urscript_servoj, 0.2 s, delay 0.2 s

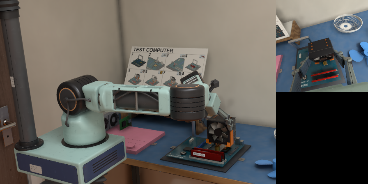R joints 93 88 84 123 62 -50 41, 546 -215 127, 65 0 -76, 0 -100 1, 91. Torso joints 392. Base. Camera -940 -894 726, 79 55 -27, 55 -83 -8
servoj([1.6193, 1.5356, 1.4584, 2.1528, 1.0853, -0.8727, 0.7155])
rq_move(87)
set_torso([0.392])
set_base([0.000, 0.000, 0.0000])

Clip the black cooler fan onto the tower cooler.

servoj([1.6136, 1.5565, 1.4275, 2.1419, 1.0541, -0.8597, 0.7208])
rq_move(103)
